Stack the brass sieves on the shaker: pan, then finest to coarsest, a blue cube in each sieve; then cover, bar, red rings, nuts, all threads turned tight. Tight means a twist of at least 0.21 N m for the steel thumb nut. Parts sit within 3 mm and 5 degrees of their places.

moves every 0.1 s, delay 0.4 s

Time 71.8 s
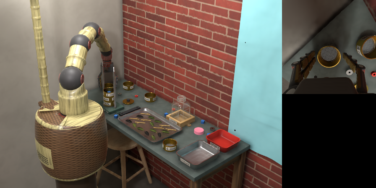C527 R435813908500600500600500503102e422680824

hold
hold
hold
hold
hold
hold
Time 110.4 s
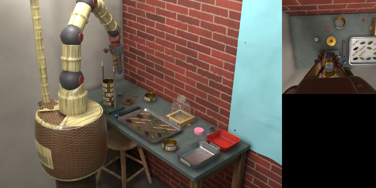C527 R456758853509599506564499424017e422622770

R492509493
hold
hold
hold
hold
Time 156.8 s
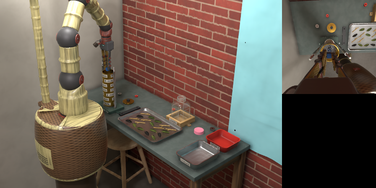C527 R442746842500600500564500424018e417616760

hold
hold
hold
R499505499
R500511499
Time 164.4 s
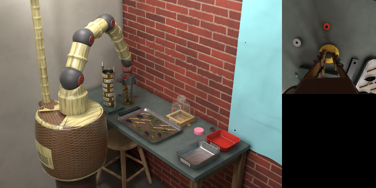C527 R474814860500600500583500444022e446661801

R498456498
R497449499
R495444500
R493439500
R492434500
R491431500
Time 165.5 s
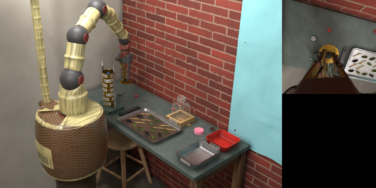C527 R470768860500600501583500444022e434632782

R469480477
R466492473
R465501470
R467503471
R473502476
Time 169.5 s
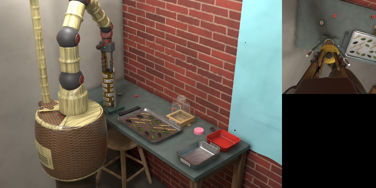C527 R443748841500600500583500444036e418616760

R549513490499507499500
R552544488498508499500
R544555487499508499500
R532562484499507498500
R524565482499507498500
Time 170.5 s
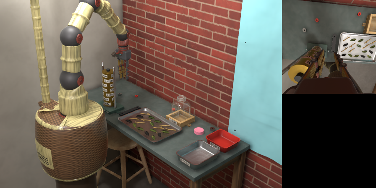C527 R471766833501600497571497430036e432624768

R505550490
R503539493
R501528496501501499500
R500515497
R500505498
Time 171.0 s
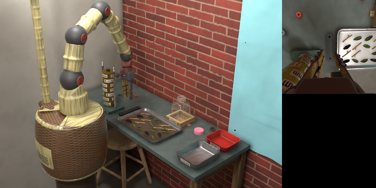C527 R476797827503600496564495424036e443640780

hold
hold
hold
hold
R501499500
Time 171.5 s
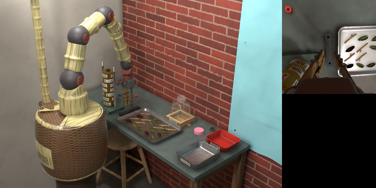C527 R477805826503600496563495423036e446645783

hold
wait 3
R500501499
R500503499
R500505499500499500500
R500504499
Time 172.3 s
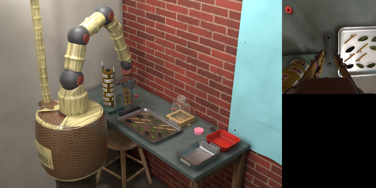C527 R477805826504600496563495423036e446645784

R500505499
R500505499
R500505498
R500504498
R500504498
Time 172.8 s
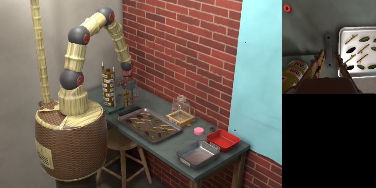C527 R477808826504600496564495423036e447647785

R500504499
R500505499
R500505499
R500505498
R501504499
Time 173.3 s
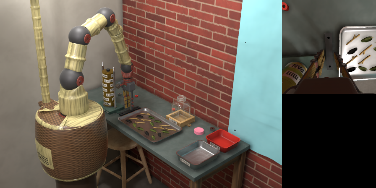C527 R477811826504600496564495423036e448649786

R500504498
R500504498
R500504498
R500503499
hold
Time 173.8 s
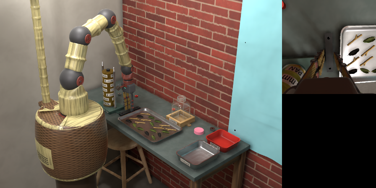C527 R477814826504600496564495423036e449652787

hold
hold
R500498499500500500480
hold
hold
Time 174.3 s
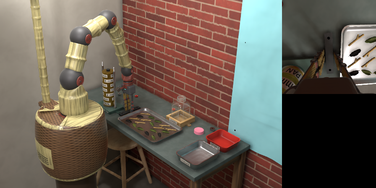C527 R477816826504600496564495423036e449653788

hold
hold
hold
hold
hold
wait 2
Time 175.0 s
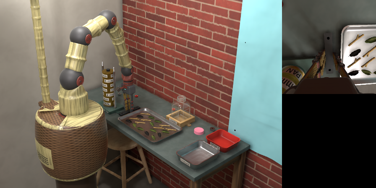C527 R477816826504600496564495423028e449653788

R500486498
R500473498500499500500
R500459499500497500500
R499452499500494501500
R498443499500487501500
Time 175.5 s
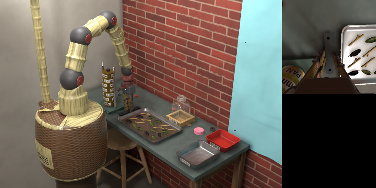C527 R477816826503600496564495423027e449652788

R498436500500480501500
R497431499500474501500
R497427499499470501500
R496426499499468500500
R495426500499468500500
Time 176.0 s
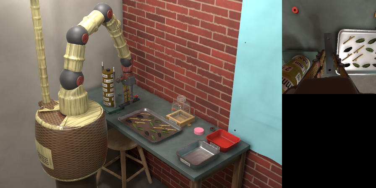C527 R477794826504600497574496432027e441635776

R491427502500467501500
R486427505500465501500
R476432510499463500500
R466439515499462499500
R454453522500463500500
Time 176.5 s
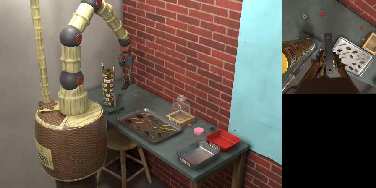C527 R475762826504600499596496473027e431621761

R447467527500465500500
R448486526500470500500
R456500523500476500500
R472513513500486501500
R487518505501493501500
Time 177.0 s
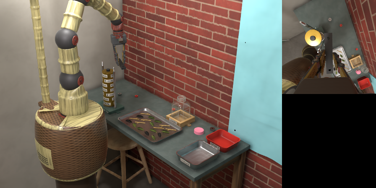C527 R459730834504600502592495539027e416611748

R496514500
hold
hold
hold
hold
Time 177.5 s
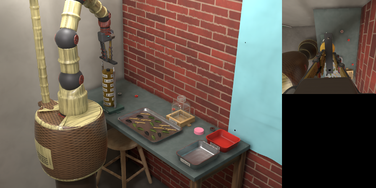C527 R443733842504600503577495564027e415612752

hold
hold
R500500498
R500503498
R500505498
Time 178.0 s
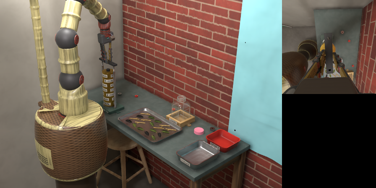C527 R443734842504600503576495564027e414612752

R500505499
R500504499
R500504498
R500505498
R500504498
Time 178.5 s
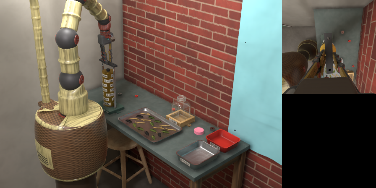C527 R443736842504600503576495564027e415613753

R500504499
R500504499
R500504499
R501504498
R501505498
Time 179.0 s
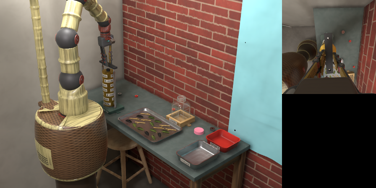C527 R443739842504600503576495564027e415613754

R500505499
R500505499
R500505499
R500504498
R500502499
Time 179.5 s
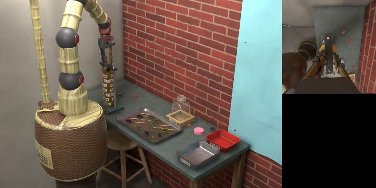C527 R443742842504600503576495564027e416614756

hold
hold
R501499498500500500513
hold
hold
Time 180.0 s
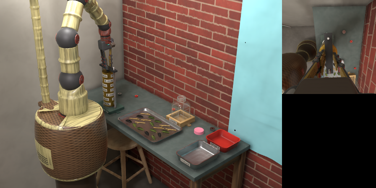C527 R443744842504600503577495564027e416615757

hold
hold
hold
hold
hold
R499498499
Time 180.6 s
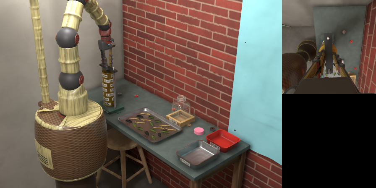C527 R443745842503600503577495564034e416615757

hold
hold
hold
R500486498
R502473499500502500500
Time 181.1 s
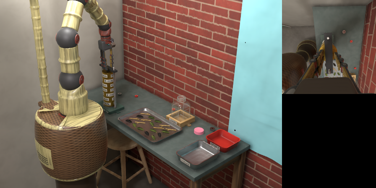C527 R443744842504600503577495564040e416615757

R510463507500508500500
R519470516500516501500
R530497528500524501500
R536530534500530502500
R539551535500532502500
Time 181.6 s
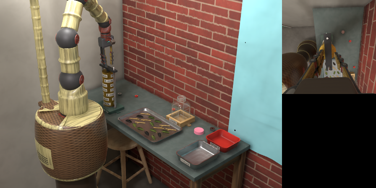C527 R444736843504600503579495561040e415613754

R538554534501533501500
R536555530502533500500
R533556528502533500500
R531559525501533501500
R530562525501533501500
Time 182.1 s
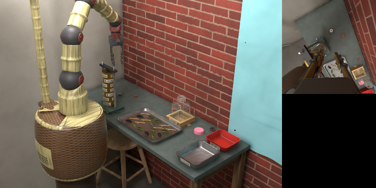C527 R460746858502600501597498522040e424620770

R529565523501533500500
R527566521501533500500
R525564518501532500500
R522559516501529500500
R517546512501523500500
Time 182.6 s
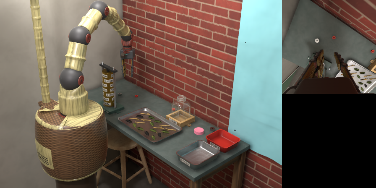C527 R477779874500600500592500461040e441646796

R511531508501516500500
R506514503502508499500
hold
hold
R499499499500500500500
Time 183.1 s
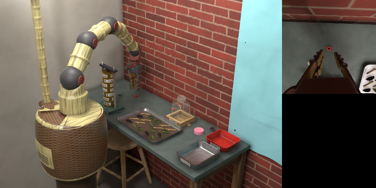C527 R487805882499600499566500425040e450669808

hold
hold
R500505499
R500512499
R501518499
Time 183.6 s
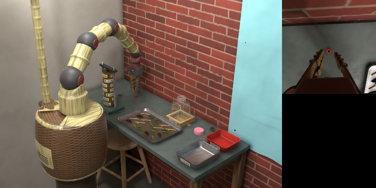C527 R487807882500600500564500423040e451670809

R501517500
R501514500
R500511498
R500505498
hold
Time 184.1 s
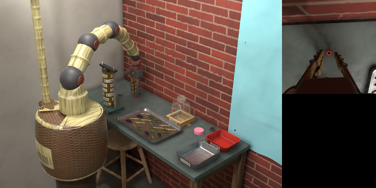C527 R488813882500600499564500423040e452675810

hold
R499498499500500500471
hold
R500498499
hold
hold
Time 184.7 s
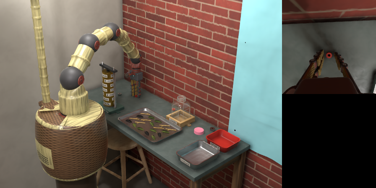C527 R488817882500600500564500423040e452677811

hold
hold
hold
hold
hold
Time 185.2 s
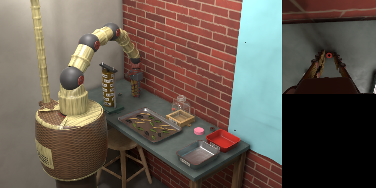C527 R488817882500600499564500423023e452677811

hold
hold
hold
R500486499
R499473498
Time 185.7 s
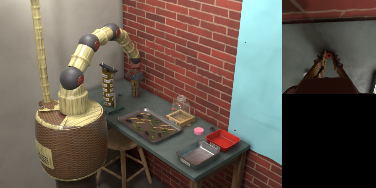C527 R488817882500600499564500423020e452677811

R497459497501500500500
R492454494
R485448492
R478444488
R472440485
R468438482
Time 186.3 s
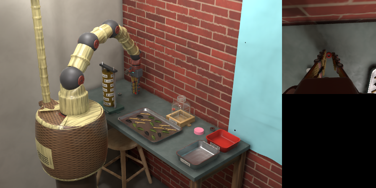C527 R487806882500600500564500423020e450667807

R466437481
R465438480
R464439480
R463440480
R462441480
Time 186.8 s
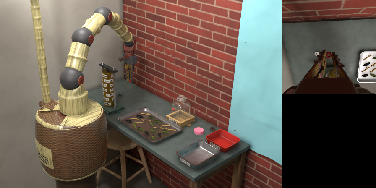C527 R475778875501600501564501423020e438643795

R460442479
R456445477
R454450476
R454462476
R458478479
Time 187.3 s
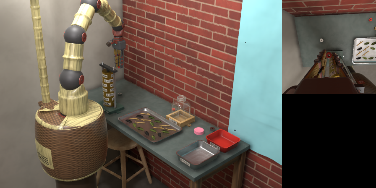C527 R456748866501600501564500423020e424624777

R472498486
R487513493
R498514497
hold
R500498498
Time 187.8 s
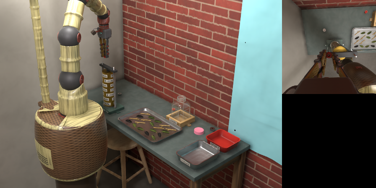C527 R435730855501600501564500423020e414615762

hold
hold
hold
hold
R500501499
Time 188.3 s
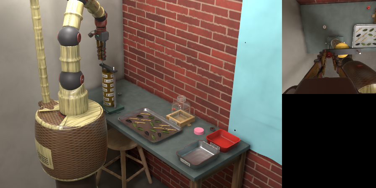C527 R433735855500600500564500423020e414616763

R500503499
R500505499
R500504499
R500504498
R500505498
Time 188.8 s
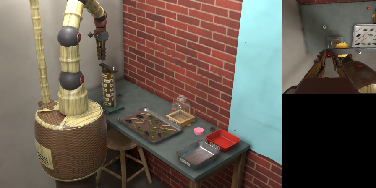C527 R433735855500600500564500423020e414616763

R500507498
R500498500
R500493500
hold
hold
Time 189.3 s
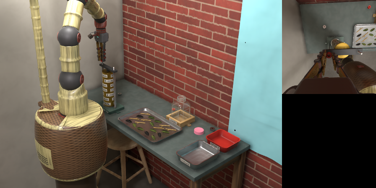C527 R433737854500600500564500423020e415617765

hold
hold
R501498500
R501499500
R501499501
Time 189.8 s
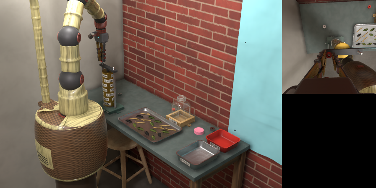C527 R433737854500600500564500423020e415616764

R500499501
R499498501
R499498500
R499498499
hold
R500498498
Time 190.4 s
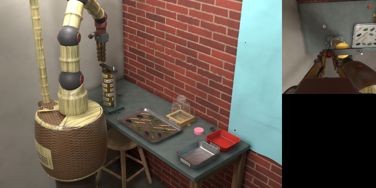C527 R433737855500600499564499423020e415617765

hold
R501498498
R501498499
R501498500
hold
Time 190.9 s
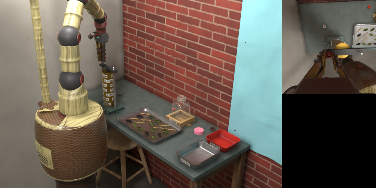C527 R433737854500600500564500423020e415616764

hold
R500498500
hold
hold
R500499499
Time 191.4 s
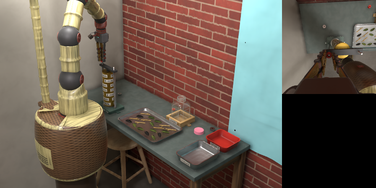C527 R433737854500600499564500423020e415617765

R499502499
R499504499
R500505499
R500504499
R500504499
R500504499
R500504499
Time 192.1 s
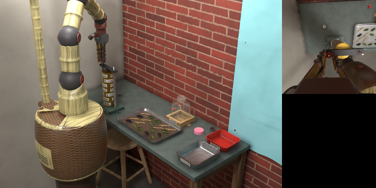C527 R433739854500600500564500423020e415617765

hold
hold
hold
R500498499501500500513
hold
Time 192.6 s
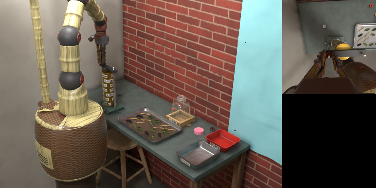C527 R433742854500600500564500423020e415618766

hold
hold
hold
hold
hold
R499498497
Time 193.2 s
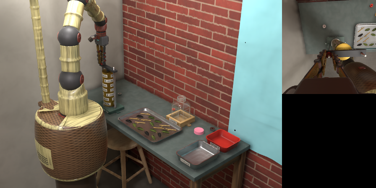C527 R433742855500600500564500423022e415618766

hold
hold
hold
R500487499
R500473499500500500507
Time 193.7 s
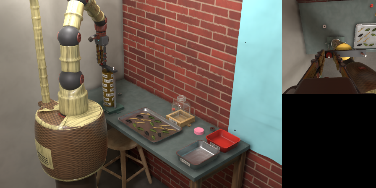C527 R433742854500600500564500423033e415617766

R501456502
R505452502
R525475500
R547509494
R560534489
R561539488
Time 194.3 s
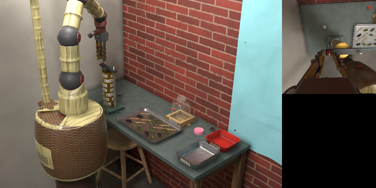C527 R433730855500600501564501423033e414614761

R558539486
R556540485
R556539485
R556540485
R557541486
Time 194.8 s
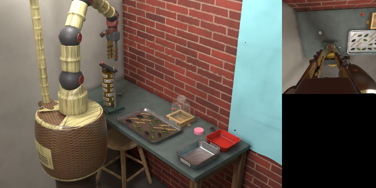C527 R457738853499600500564501423040e425619767

R557541486
R557541486
R557540486
R557540486
R557540486
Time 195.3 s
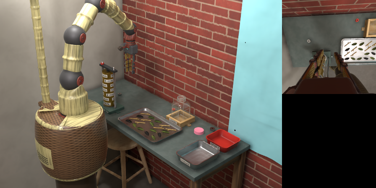C527 R485759847499600500564501423040e441629774

R557541486
R557541486
R557540486
R556540486
R554538487
